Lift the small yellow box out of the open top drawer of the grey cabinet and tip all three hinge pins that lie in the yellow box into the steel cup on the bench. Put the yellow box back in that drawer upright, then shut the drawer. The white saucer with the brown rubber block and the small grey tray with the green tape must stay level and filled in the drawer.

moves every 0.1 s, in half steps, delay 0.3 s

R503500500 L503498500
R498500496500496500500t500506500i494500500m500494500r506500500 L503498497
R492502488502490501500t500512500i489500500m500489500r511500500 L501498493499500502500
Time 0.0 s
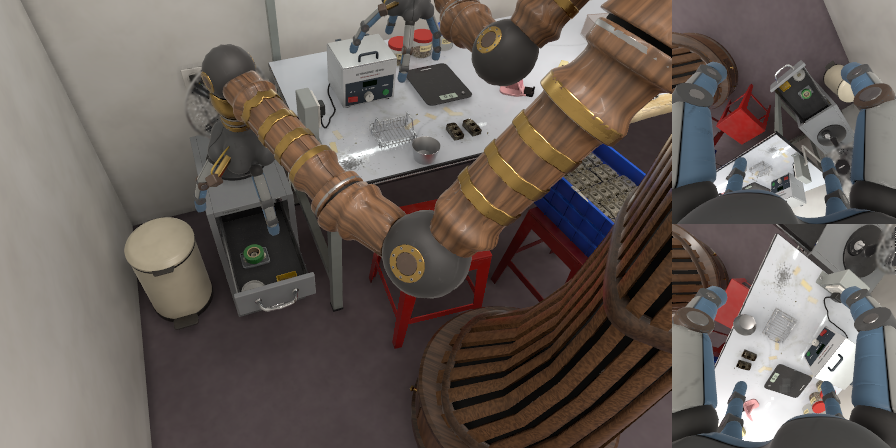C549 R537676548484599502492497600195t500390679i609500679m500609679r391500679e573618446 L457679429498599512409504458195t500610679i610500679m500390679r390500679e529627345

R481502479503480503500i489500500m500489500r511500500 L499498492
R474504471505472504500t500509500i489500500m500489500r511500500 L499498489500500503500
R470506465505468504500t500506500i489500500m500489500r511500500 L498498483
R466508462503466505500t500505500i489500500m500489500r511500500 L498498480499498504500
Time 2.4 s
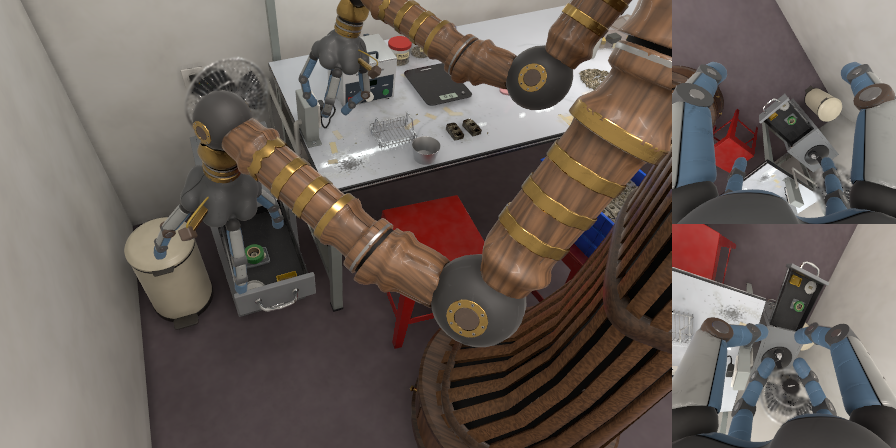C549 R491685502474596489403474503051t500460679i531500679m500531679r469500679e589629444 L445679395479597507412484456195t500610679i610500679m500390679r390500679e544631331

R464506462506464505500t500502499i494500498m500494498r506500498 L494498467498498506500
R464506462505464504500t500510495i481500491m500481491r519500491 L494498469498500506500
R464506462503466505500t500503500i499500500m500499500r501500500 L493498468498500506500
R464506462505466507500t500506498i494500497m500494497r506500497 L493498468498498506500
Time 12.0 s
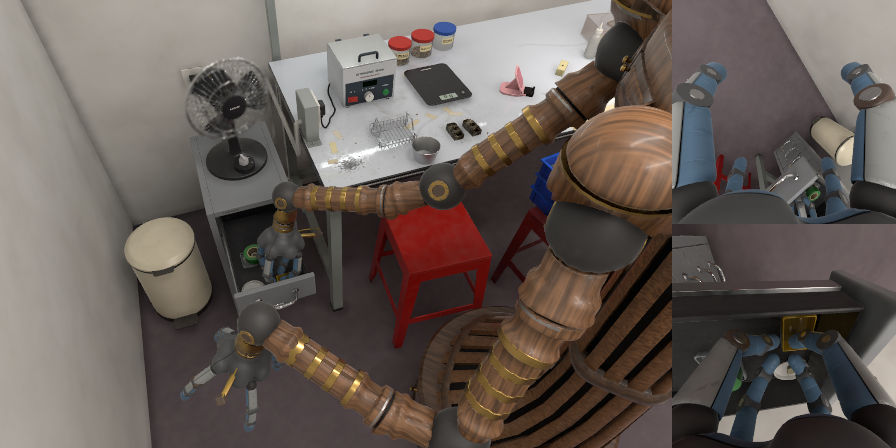C549 R451811467481596478458472414025t500477679i523500679m500523679r477500679e560709459 L438779372466594502415471456195t500610679i610500679m500390679r390500679e552732323

Rt500504500i496500500m500495500r505500500
Rr505500500
Rt500504501i496499501m500495500r506500500
Rt500498501i496499501m500495500r506500500
Rt500498500i496499501m500500499r506500500
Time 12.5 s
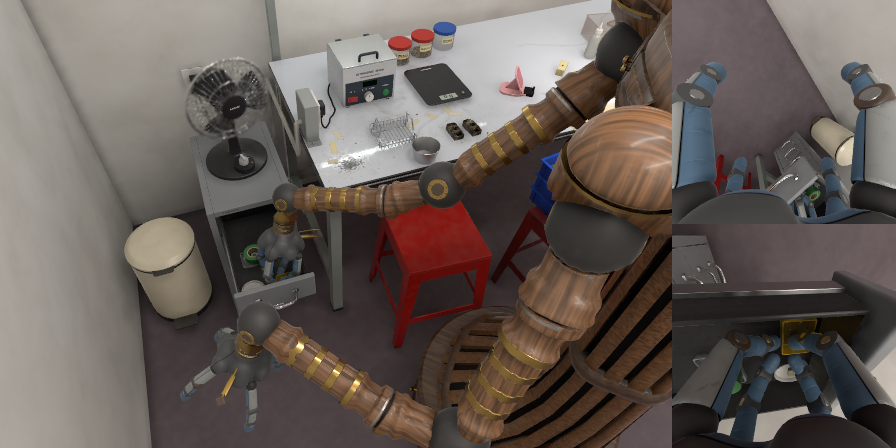C549 R451811467481596478458472414020t500481678i519501678m500520679r480500679e560709459 L438779372467594502415471456195t500610679i610500679m500390679r390500679e552732323

Ri495499500m500500499r506500499
Ri495500500r507500499
Ri495499500r501500499
Rt500503499i496499498m500495498r506500497
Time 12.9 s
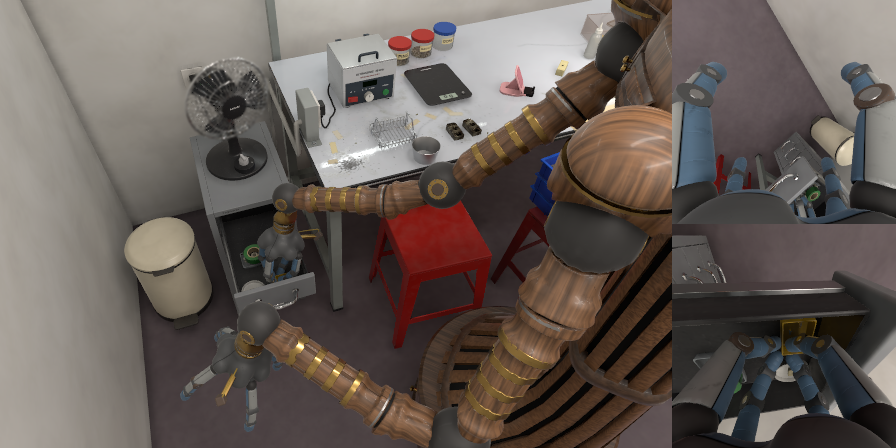C549 R451811467481596478458472414018t500480679i514500679m500518679r486500680e560709459 L438779372466594502415471456195t500610679i610500679m500390679r390500679e552732323

Rt500508496i490499493m500489494r513500492
Rt500512494i485499489m501483490r520500488
R504498501i484500489m501484491r520500488
R504484501r518501489
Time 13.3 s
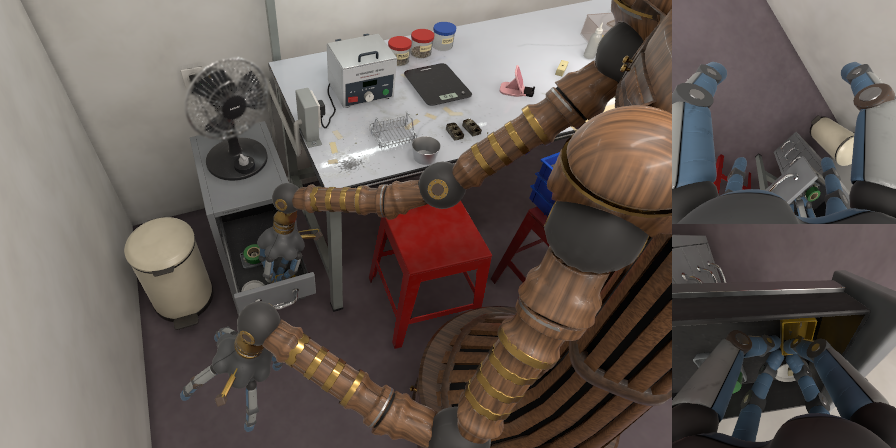C549 R451811467481596478458472414017t500481678i511500679m499518679r486500680e560709459 L438779372467594502415471456195t500610679i610500679m500390679r390500679e552732323

R503468500t500506496i485500490m502487493
R503456500m502489494
R505448504m503489494e505502478
R508436506i483501490e505502478
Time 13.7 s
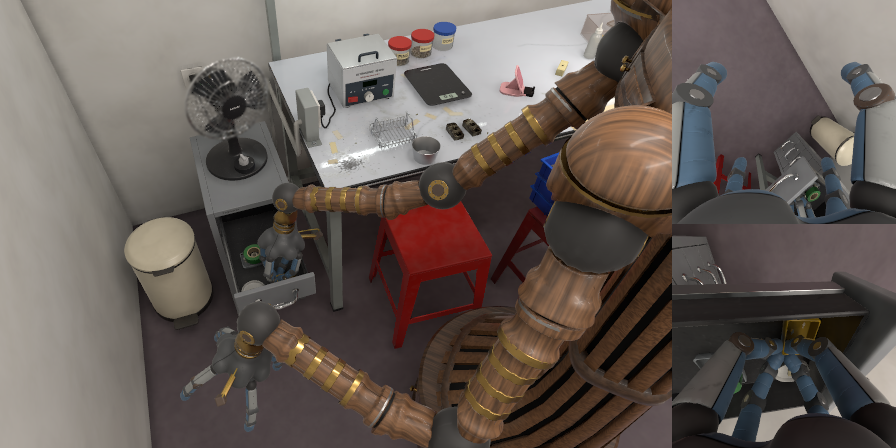C549 R451810467481596478458472413008t500486676i511500678m498513676r490499678e562710457 L437779372467594502415471456195t500610679i610500679m500390679r390500679e552732323

R508428509t500505497e505500481
R510430510i483501490
R508436509
R506452508m503490494
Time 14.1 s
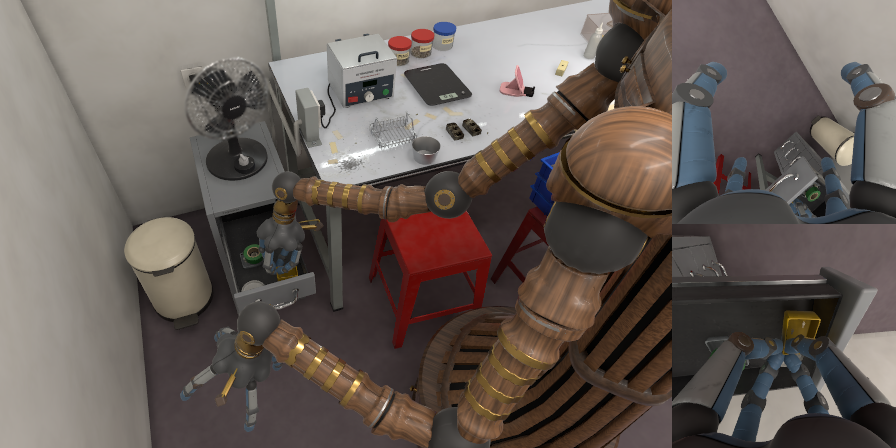C549 R452797468481596478458472413007t500486676i512500678m499513676r490499678e565712451 L437779372467594502415471456195t500610679i610500679m500390679r390500679e552732323

R505468504
R504484501
Rt501505498
Rt501505498m504490494
